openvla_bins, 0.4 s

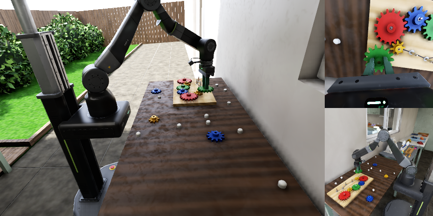R 250 -128 1045, 7 89 46, -17 -44 88, 26. Base. Camera 490, -8 -88 -46

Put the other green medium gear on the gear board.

121 93 198 127 115 121 0 128 128 128
